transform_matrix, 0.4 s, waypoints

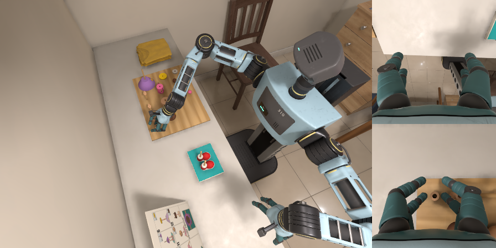R 638 -235 65, 62 -2 -79, -3 -100 0, 28, tips 19 -22 131, 19 22 131, -19 22 131, -19 -22 131. L 377 362 211, 0 0 -100, 0 -100 0, 112, tips 19 66 131, 19 -66 131, -19 -66 131, -19 66 131. Base. Camera 635 244 945, -16 -43 -89, -92 39 -2
right matrix: 0.785 -0.030 0.618 0.638 -0.023 -1.000 -0.019 -0.235 0.618 0.001 -0.786 0.065; gripper: 0.028; thumb: 0.019 -0.022 0.131; index: 0.019 0.022 0.131; middle: -0.019 0.022 0.131; ring: -0.019 -0.022 0.131
left matrix: 1.000 0.000 -0.001 0.377 0.000 -1.000 0.000 0.362 -0.001 0.000 -1.000 0.211; gripper: 0.112; thumb: 0.019 0.066 0.131; index: 0.019 -0.066 0.131; middle: -0.019 -0.066 0.131; ring: -0.019 0.066 0.131
base: 0.000 0.000 0.000

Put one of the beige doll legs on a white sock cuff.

right matrix: 0.785 -0.029 0.618 0.638 -0.022 -1.000 -0.019 -0.235 0.619 0.001 -0.786 0.065; gripper: 0.017; thumb: 0.019 -0.016 0.131; index: 0.019 0.016 0.131; middle: -0.019 0.016 0.131; ring: -0.019 -0.014 0.131
left matrix: 1.000 0.000 -0.002 0.377 0.000 -1.000 0.001 0.361 -0.002 -0.001 -1.000 0.211
